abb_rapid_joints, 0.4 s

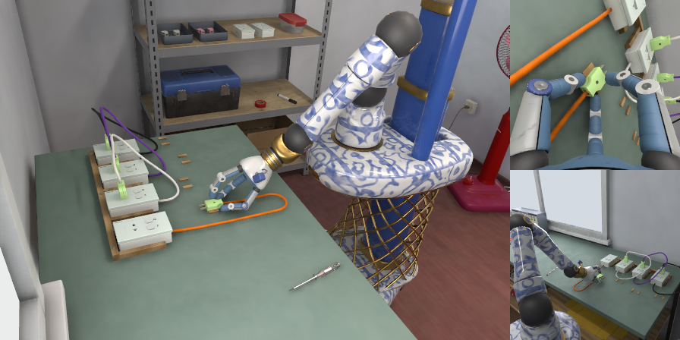R joints -66 44 -46 134 9 -33 94, 557 129 21, 82 -3 -57, 26 -87 42, 33, tips 0 -23 145, 21 12 146, -21 13 146. Torso joints 429. Base. Camera 862 966 686, -36 -76 -54, -92 40 5
MoveAbsJ [-66.0,44.2,-45.9,134.1,8.8,-32.9,94.4], vmax, fine, tool0;
g_MoveTo 32.8;
Set_thumb [0.0,-23.4,145.4];
Set_index [21.3,12.3,146.2];
Set_middle [-21.4,13.3,146.4];
Set_torso [429.4];
Set_base [0.0,0.0,0.0];

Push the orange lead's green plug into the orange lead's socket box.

MoveAbsJ [-66.3,44.1,-46.1,134.3,9.0,-32.7,94.1], vmax, fine, tool0;
g_MoveTo 21.8;
Set_thumb [0.0,-18.3,146.9];
Set_index [15.1,9.2,146.2];
Set_middle [-15.6,8.5,146.5];
Set_base [0.2,0.0,0.0];
